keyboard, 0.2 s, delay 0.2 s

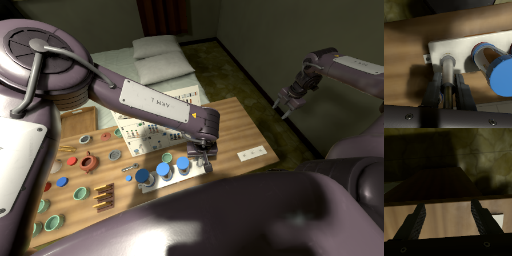R 468 553 461, 0 100 0, 32 0 -95, 66. L 36 565 208, 0 100 0, -100 0 -7, 19. Base. Camera 1482, 0 84 54, 100 0 0

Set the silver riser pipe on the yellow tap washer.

L> z15
